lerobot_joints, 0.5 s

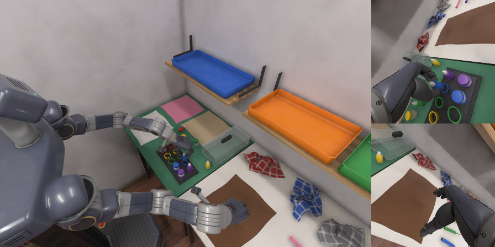R joints 10 48 42 97 -4 -109 -50, 479 -432 162, 0 0 -100, 100 0 0, 96, tips 15 -12 123, 21 106 124, 4 106 125, -13 107 122, -28 104 102. L joints 13 59 -71 86 40 -71 25, 527 -54 94, 2 3 -100, -79 62 0, 17, tips 15 -30 124, 24 -63 125, 6 -62 125, -10 -43 56, -22 -42 51. Torso joints 521. Base. Camera 233 -584 915, 37 62 -69, 82 -56 -6
{"right_j1.pos": 9.6, "right_j2.pos": 48.3, "right_j3.pos": 42.2, "right_j4.pos": 96.9, "right_j5.pos": -3.7, "right_j6.pos": -109.3, "right_j7.pos": -50.2, "right_grip.pos": 100, "right_thumb_x.pos": 14.9, "right_thumb_y.pos": -12.0, "right_thumb_z.pos": 123.1, "right_index_x.pos": 21.1, "right_index_y.pos": 105.6, "right_index_z.pos": 124.2, "right_middle_x.pos": 3.9, "right_middle_y.pos": 106.3, "right_middle_z.pos": 125.3, "right_ring_x.pos": -12.6, "right_ring_y.pos": 106.7, "right_ring_z.pos": 121.6, "right_little_x.pos": -28.2, "right_little_y.pos": 104.4, "right_little_z.pos": 102.2, "left_j1.pos": 13.4, "left_j2.pos": 58.8, "left_j3.pos": -70.9, "left_j4.pos": 85.6, "left_j5.pos": 39.5, "left_j6.pos": -70.8, "left_j7.pos": 24.8, "left_grip.pos": 18, "left_thumb_x.pos": 15.1, "left_thumb_y.pos": -30.1, "left_thumb_z.pos": 124.5, "left_index_x.pos": 23.6, "left_index_y.pos": -63.0, "left_index_z.pos": 125.0, "left_middle_x.pos": 5.8, "left_middle_y.pos": -61.7, "left_middle_z.pos": 124.5, "left_ring_x.pos": -10.0, "left_ring_y.pos": -43.2, "left_ring_z.pos": 56.1, "left_little_x.pos": -22.1, "left_little_y.pos": -41.6, "left_little_z.pos": 50.7, "t1.pos": 521.0, "forward.pos": 0.0, "left.pos": 0.0, "turn_left.pos": 0.0}

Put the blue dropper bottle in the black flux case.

{"right_j1.pos": 9.6, "right_j2.pos": 48.3, "right_j3.pos": 42.2, "right_j4.pos": 96.9, "right_j5.pos": -3.7, "right_j6.pos": -109.3, "right_j7.pos": -50.2, "right_grip.pos": 100, "right_thumb_x.pos": 14.9, "right_thumb_y.pos": -12.0, "right_thumb_z.pos": 123.1, "right_index_x.pos": 21.1, "right_index_y.pos": 105.6, "right_index_z.pos": 124.3, "right_middle_x.pos": 3.9, "right_middle_y.pos": 106.3, "right_middle_z.pos": 125.3, "right_ring_x.pos": -12.6, "right_ring_y.pos": 106.7, "right_ring_z.pos": 121.6, "right_little_x.pos": -28.2, "right_little_y.pos": 104.3, "right_little_z.pos": 102.2, "left_j1.pos": 13.7, "left_j2.pos": 57.2, "left_j3.pos": -71.7, "left_j4.pos": 84.9, "left_j5.pos": 38.3, "left_j6.pos": -69.2, "left_j7.pos": 24.6, "left_grip.pos": 2, "left_thumb_x.pos": 15.1, "left_thumb_y.pos": -41.1, "left_thumb_z.pos": 121.6, "left_index_x.pos": 22.6, "left_index_y.pos": -59.0, "left_index_z.pos": 124.0, "left_middle_x.pos": 5.7, "left_middle_y.pos": -55.0, "left_middle_z.pos": 121.9, "left_ring_x.pos": -10.0, "left_ring_y.pos": -43.3, "left_ring_z.pos": 56.0, "left_little_x.pos": -21.8, "left_little_y.pos": -41.6, "left_little_z.pos": 50.5, "t1.pos": 521.0, "forward.pos": 0.0, "left.pos": 0.0, "turn_left.pos": 0.0}
